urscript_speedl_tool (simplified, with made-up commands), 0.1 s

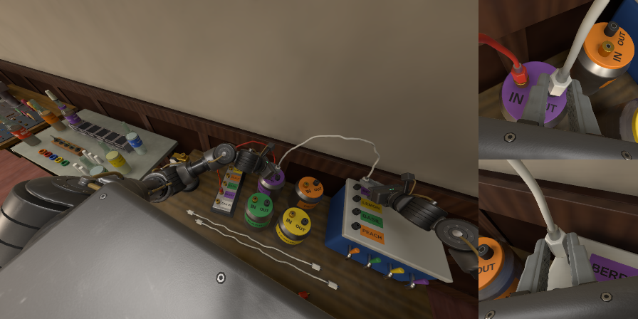R 534 576 353, -4 53 85, 99 -8 9, 21. L 166 587 430, 67 66 32, 40 3 -91, 21. Base. Camera 1610, 0 77 64, 100 0 0

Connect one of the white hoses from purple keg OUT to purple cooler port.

right: speedl(in_tool([-0.062, 0.022, 0.060, 0.04, 0.05, 0.10]), a=5)
right: rq_move(255)
left: speedl(in_tool([-0.041, -0.004, 0.082, 0.01, 0.02, -0.06]), a=5)
left: rq_move(255)
set_base([0.000, 0.000, 0.00])
